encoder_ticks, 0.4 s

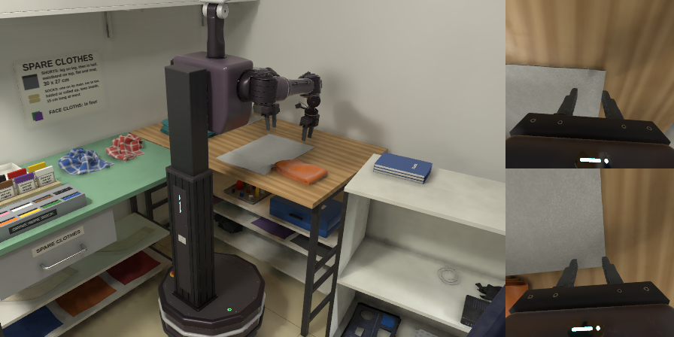R joints 84 6 -103 38 -72 12 35, 631 -85 865, 1 11 -99, 100 0 1, 46. L joints 84 15 -103 44 -72 11 31, 631 148 865, 1 -10 -99, 100 0 1, 46. Torso joints 751. Base. Camera -1129 -1162 1661, 70 57 -43, 64 -77 2
3001,2111,872,2480,1226,2181,2444,46,3006,2216,877,2549,1228,2173,2401,46,751,0,0,2048

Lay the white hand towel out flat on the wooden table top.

3008,2101,869,2462,1217,2191,2435,46,3013,2202,873,2523,1215,2188,2390,46,751,0,0,2048
